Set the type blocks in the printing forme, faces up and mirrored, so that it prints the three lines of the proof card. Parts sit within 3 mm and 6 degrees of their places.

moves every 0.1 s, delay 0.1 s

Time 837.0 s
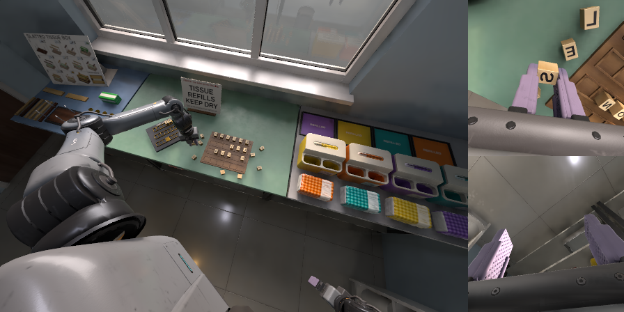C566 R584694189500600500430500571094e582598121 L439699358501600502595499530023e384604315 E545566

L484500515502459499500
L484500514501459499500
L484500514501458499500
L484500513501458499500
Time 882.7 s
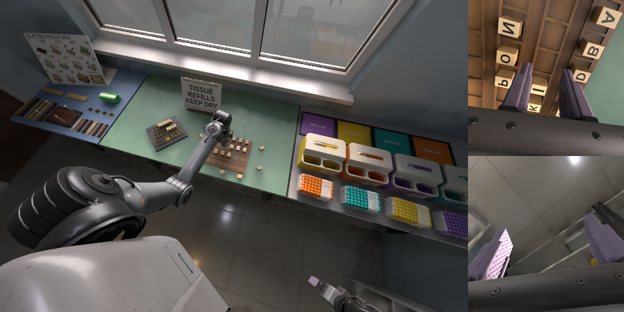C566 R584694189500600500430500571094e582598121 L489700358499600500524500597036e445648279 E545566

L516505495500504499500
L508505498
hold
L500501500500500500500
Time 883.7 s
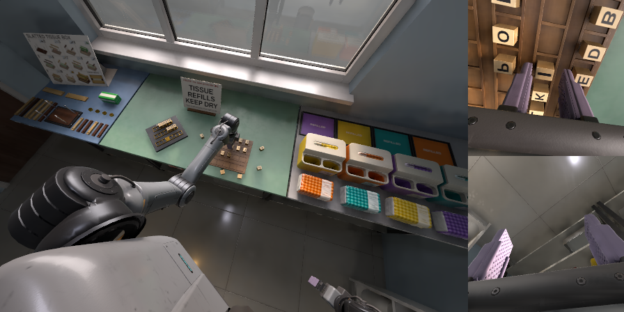C566 R584694189500600500430500571094e582598121 L494704356500600500528500596036e447648279 E545566

L500510500
L500504500
L500501500
L500501500500500500464
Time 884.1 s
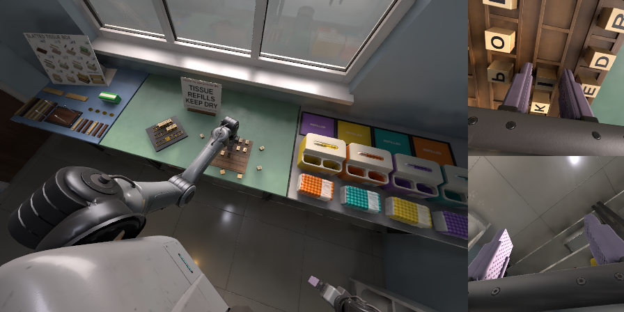C566 R584694189500600500430500571094e582598121 L494708356500600500528500596036e447648279 E545566

hold
hold
hold
hold
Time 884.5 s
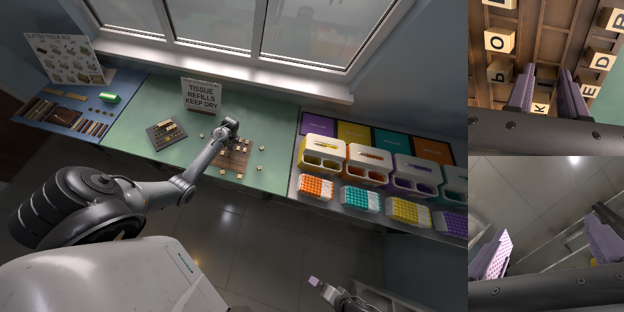C566 R584694189500600500430500571094e582598121 L494708356500600500528500596023e447648279 E545566

hold
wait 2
L500488500
L498477500
L489477503500498500500
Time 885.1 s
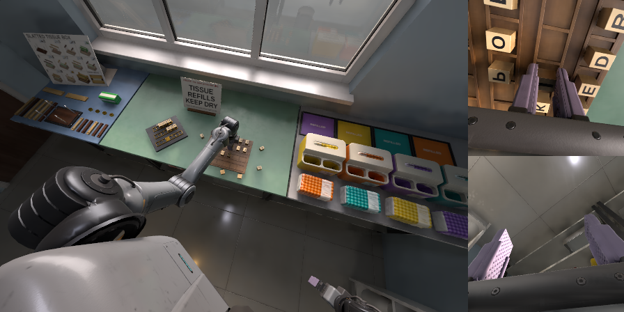C566 R584694189500600500430500571094e582598121 L494705356500600500528500596023e446648279 E545566

L478483506500495500500
L464490509500491500500
L453497512499489500500
L444500514499487500500
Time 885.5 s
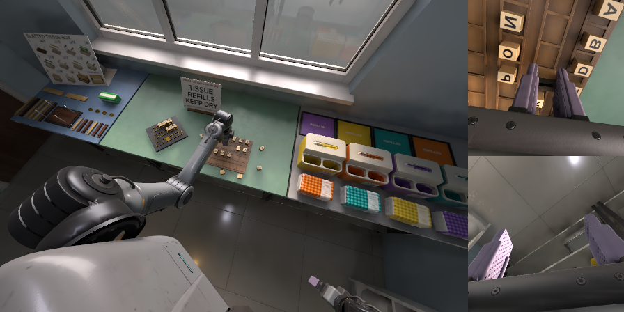C566 R584694189500600500430500571094e582598121 L481698359500600500518500598023e443649277 E545566

L441501515500486501500
L439500516501486501500
L439500516500486500500
L439500516500486500500
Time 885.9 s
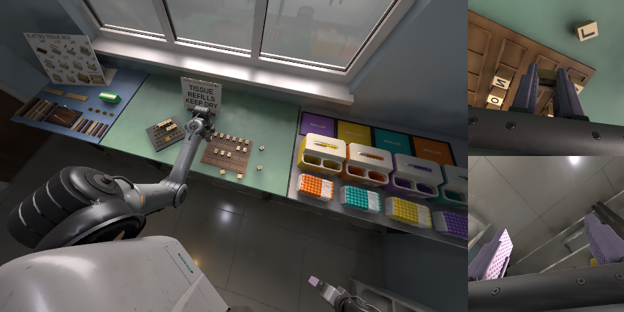C566 R584694189500600500430500571094e582598121 L455698366501600500497500600023e437649278 E545566

L440500516500486501500
L439500515500486501500
L439499516500486501500
L440499516500486501500
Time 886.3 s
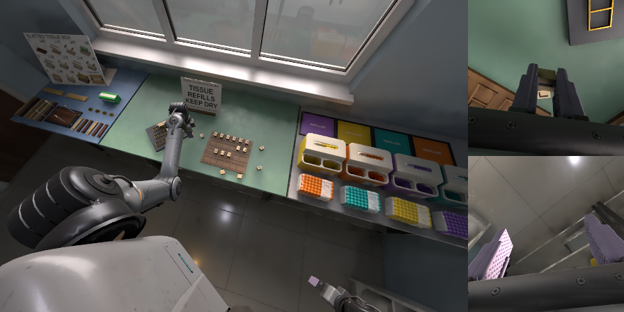C566 R584694189500600500430500571094e582598121 L424699374500600499473501596023e431647284 E545566

L440500516501486500500
L443500514501486500500
L449500513500488501500
L459500511500491501500
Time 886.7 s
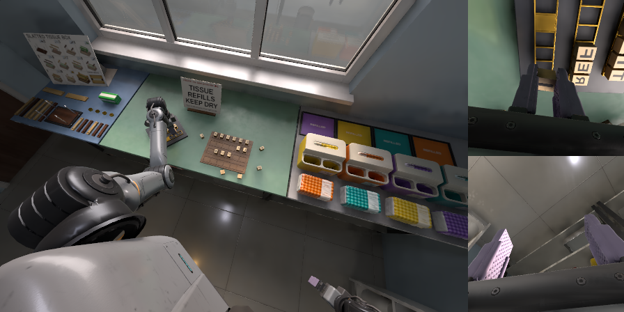C566 R584694189500600500430500571094e582598121 L402699380501600500455500589023e423643294 E545566

L470502508500493500500
L483504504500496500500
L493505501500498501500
L498504500
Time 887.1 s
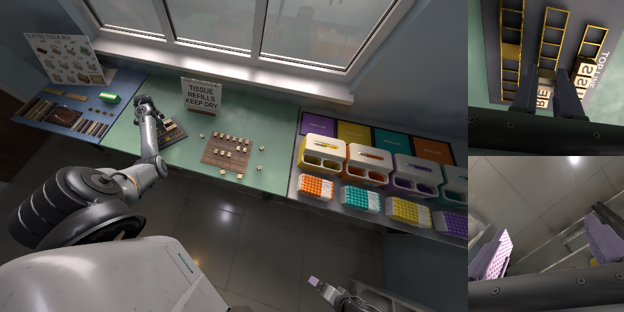C566 R584694189500600500430500571094e582598121 L391700383501600500447501585023e419640298 E545566

hold
hold
hold
L500509500
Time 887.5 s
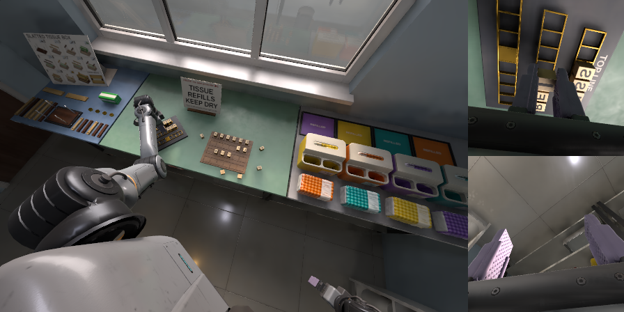C566 R584694189500600500430500571094e582598121 L390701383500600500447500585023e419640298 E545566

L500517500
L500515500
L500511500
L500506500
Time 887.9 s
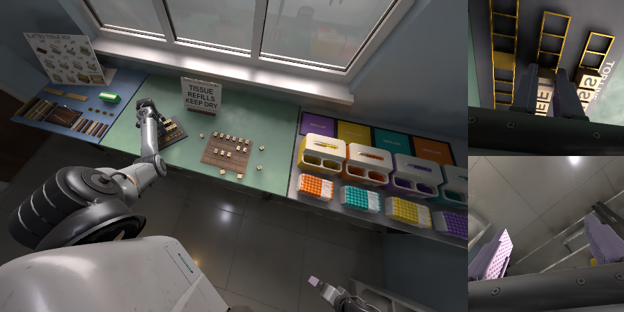C566 R584694189500600500430500571094e582598121 L390707383500600500447500585023e419639298 E545566

hold
hold
L500500500500500500513
hold
hold
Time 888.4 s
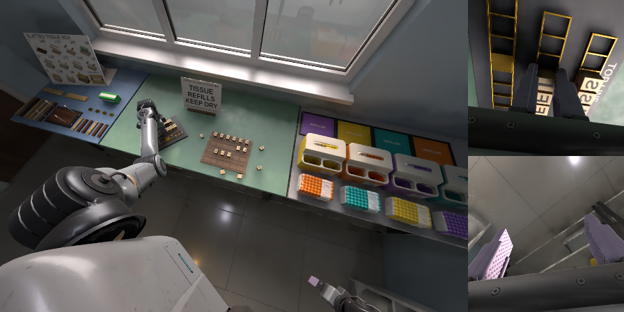C566 R584694189500600500430500571094e582598121 L390707383500600500447500585030e419640298 E545566

hold
hold
hold
L500494500
L500484500
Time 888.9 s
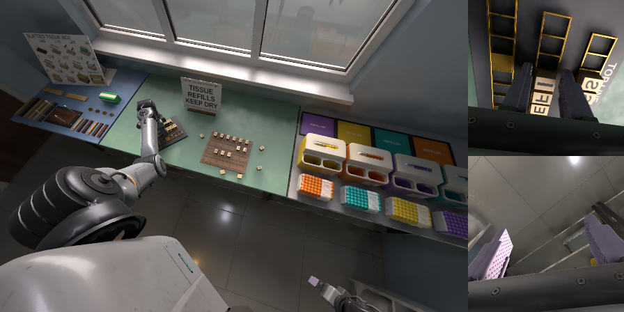C566 R584694189500600500430500571094e582598121 L390706383500600500447500585036e419640298 E545566

L505481500
L514485499
L527492496
L539498494
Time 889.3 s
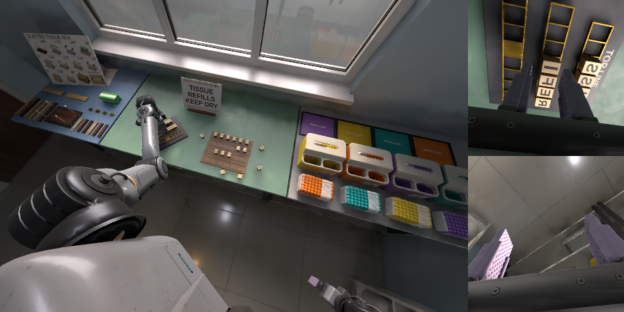C566 R584694189500600500430500571094e582598121 L397700383500600500447500585036e422642295 E545566

L548500493
L553500494
L555501493
L556501493
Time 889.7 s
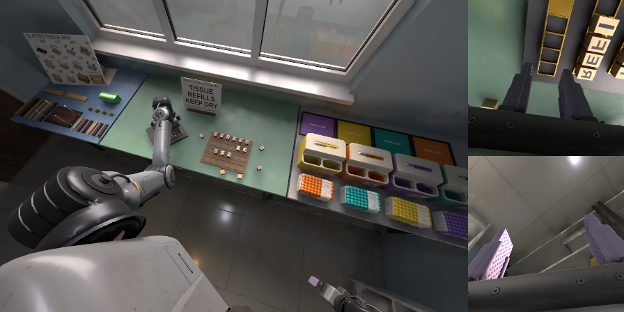C566 R584694189500600500430500571094e582598121 L419700379499600500447500585036e429645289 E545566

L554501493500501499500
L550500494
L542500495
L533502496
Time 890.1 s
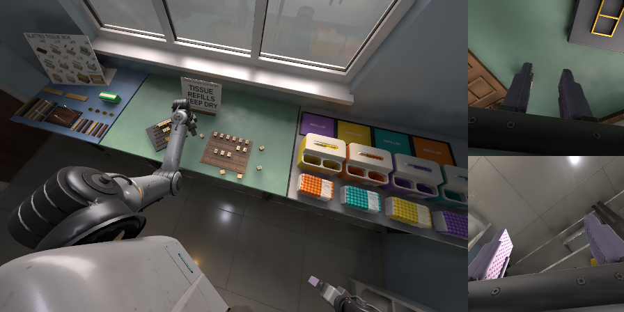C566 R584694189500600500430500571094e582598121 L441700376500600500448500585036e435646286 E545566

L521503497
L511505498
L504505499
L501502500
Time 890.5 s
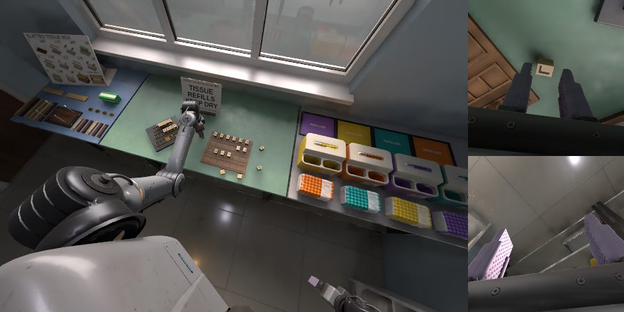C566 R584694189500600500430500571094e582598121 L448702375500600500448500585036e436647286 E545566

hold
hold
L500500500
L500507500500501500500
L500519500500502500500
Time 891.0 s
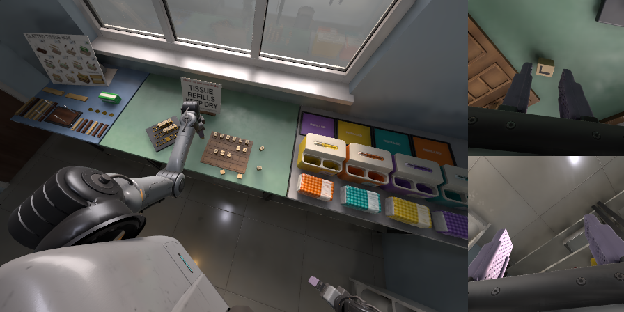C566 R584694189500600500430500571094e582598121 L448703376500600500448500586036e437647286 E545566

L500522499500503500500
L500516499
L500508500
hold
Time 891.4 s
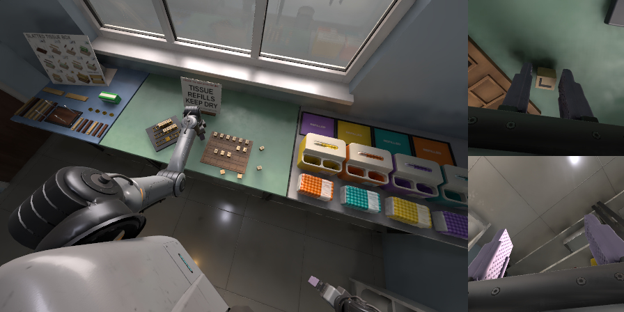C566 R584694189500600500430500571094e582598121 L448710375500600500451500587036e437646286 E545566

hold
L499500500500500500464
hold
hold
hold
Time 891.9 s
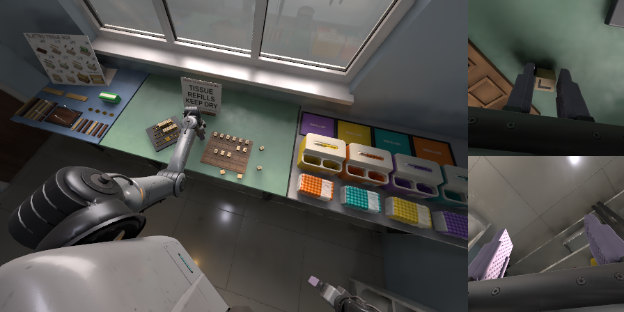C566 R584694189500600500430500571094e582598121 L447710375500600500451500587023e437646286 E545566

hold
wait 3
L501488500
L501477500
L500478500
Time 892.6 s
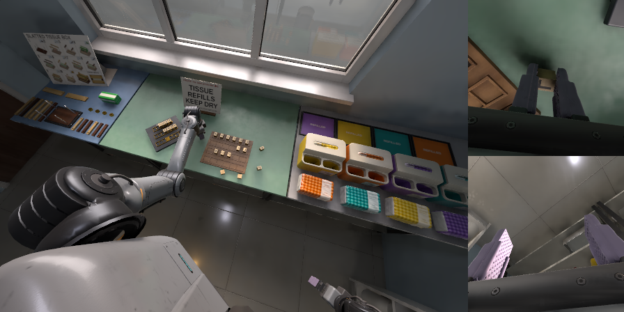C566 R584694189500600500430500571094e582598121 L448706375500600500450500587023e437647286 E545566

L498483500
L489487501
L478490502500499500500
L464495503
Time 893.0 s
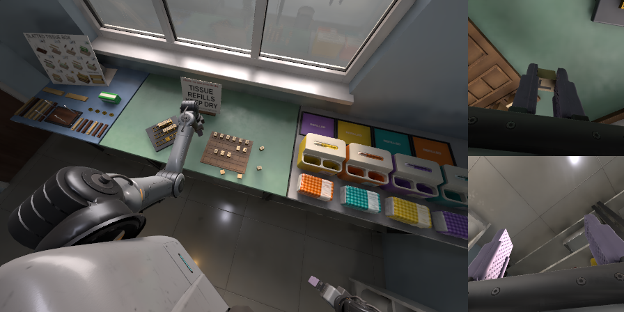C566 R584694189500600500430500571094e582598121 L444699376500600500450500587023e435647286 E545566

L453499504
L445500504500499500500
L442499504
L440500505500499501500
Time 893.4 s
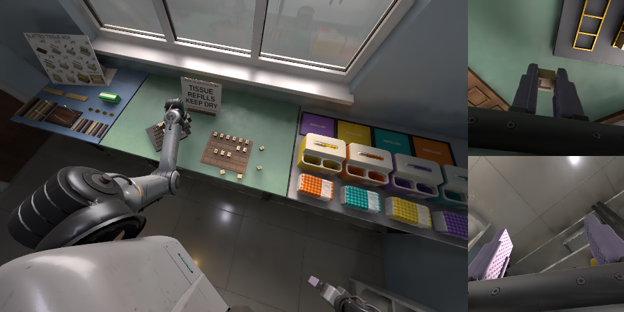C566 R584694189500600500430500571094e582598121 L423699377501600500449500586023e430646288 E545566

L441500505500499501500
L444499504
L449500504500499500500
L460501503
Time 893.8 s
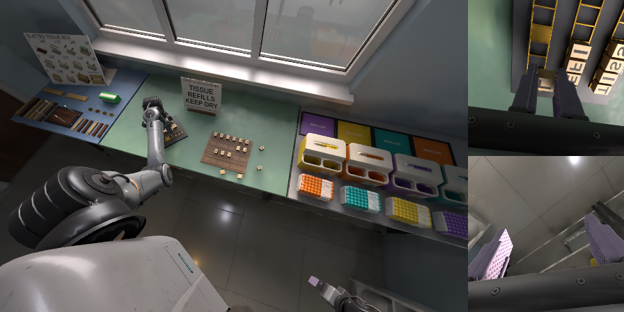C566 R584694189500600500430500571094e582598121 L397699379500600500448500585023e422643294 E545566

L471502502500499501500
L483504501
L492505501
L498504500
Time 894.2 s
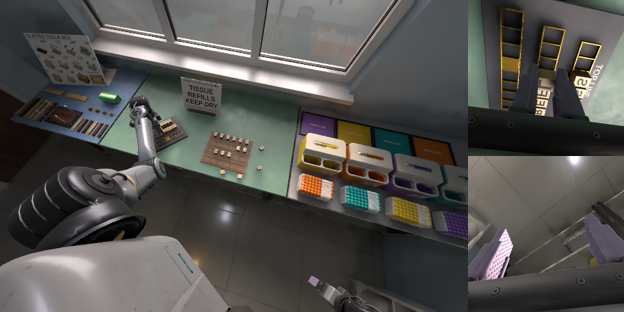C566 R584694189500600500430500571094e582598121 L386700380500600500447500585023e418641296 E545566

L500501500
hold
hold
L500509500
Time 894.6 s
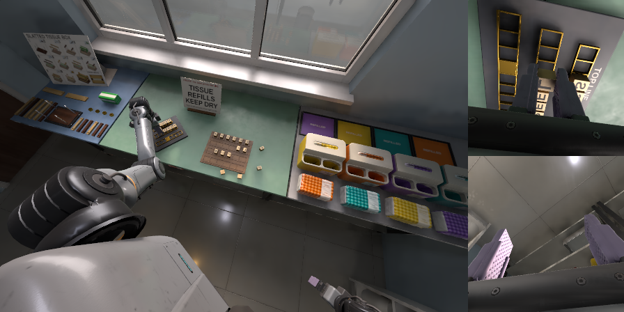C566 R584694189500600500430500571094e582598121 L386700380500600500447500585023e418641296 E545566

L500517500
L500517499
L500512500501500500500
hold
